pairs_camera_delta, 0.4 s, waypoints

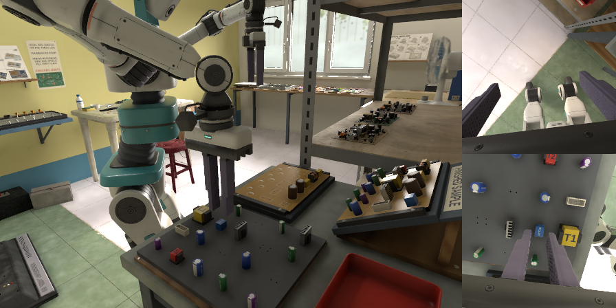R -20 105 571, 4 94 34, -78 -19 60, 25. L 93 -283 1077, 4 94 33, 16 32 -93, 128. Base. Camera 1217, -4 -94 -34

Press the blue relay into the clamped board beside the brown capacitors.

R: position x=-2 y=+9 z=+2 rotation rx=-0.2 ry=-0.3 rz=+0.2 | L: position x=+0 y=+0 z=+0 | base forward=+0 left=+0 turn_left=+0.0
